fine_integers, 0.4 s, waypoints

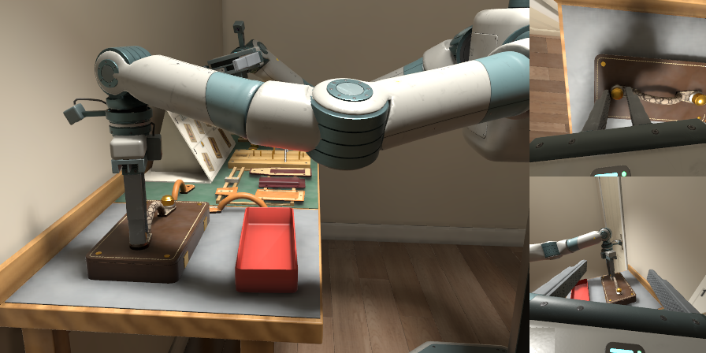R 711 -15 282, 24 97 -7, 93 -25 -26, 128. L 749 398 65, 0 0 -100, 24 -97 0, 34. Base. Camera 456 1162 398, 11 -95 -29, -99 -11 0
71084,-1525,28246,-15355,-9033,-11626,12800,74910,39843,6505,31150,3844,-70,3385,0,0,0

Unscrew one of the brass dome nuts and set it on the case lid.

71068,-1532,28254,-15368,-9023,-11609,12800,74955,39840,6308,31197,3425,-87,0,8,0,1
